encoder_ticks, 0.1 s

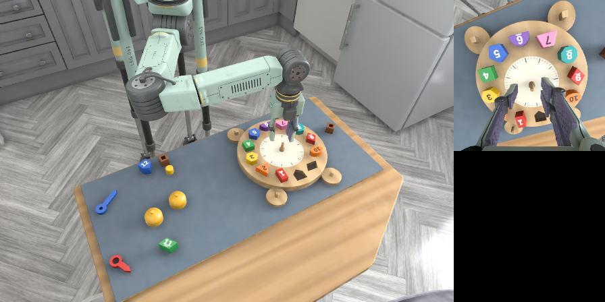R joints 37 92 -81 113 -85 97 -85, 650 153 97, 0 1 -100, 32 95 1, 43. Torso joints 576. Base. Camera 1205 -324 838, -58 31 -75, 47 88 0
2466,3091,1128,3335,1084,3156,1085,43,576,0,0,2048

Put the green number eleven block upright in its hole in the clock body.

2556,3090,1128,3324,1083,3162,1080,43,576,0,0,2048
